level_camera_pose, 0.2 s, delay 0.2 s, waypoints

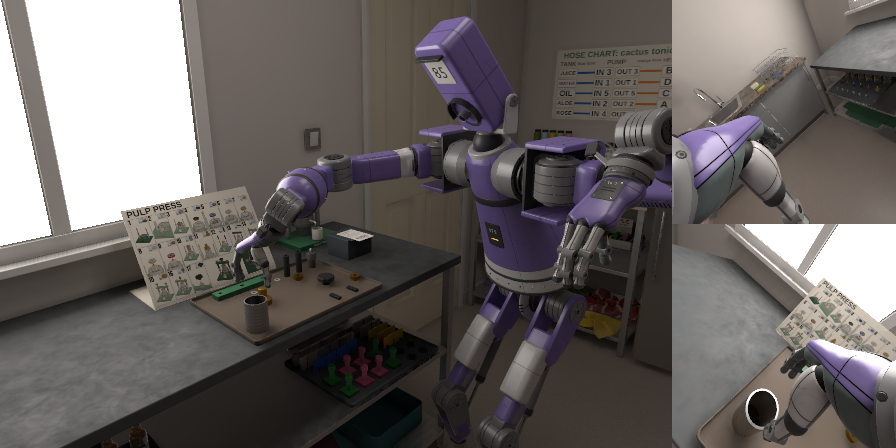R -223 474 1110, 0 100 0, -84 0 54, 74, tips 15 2 124, 24 91 126, 6 92 126, -10 40 66. L 370 289 686, 0 100 0, 84 0 55, 96, tips 15 12 123, 21 -106 124, 4 -106 125, -13 -107 122. Base. Camera 611, -1 29 96, 100 3 0
R444618528500600500416500554074t500500500i500500500m500500500r500500500 L593572422500600500584500555096t500500500i500500500m500500500r500500500 B500500500

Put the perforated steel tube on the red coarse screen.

R445619526500600500416500554074
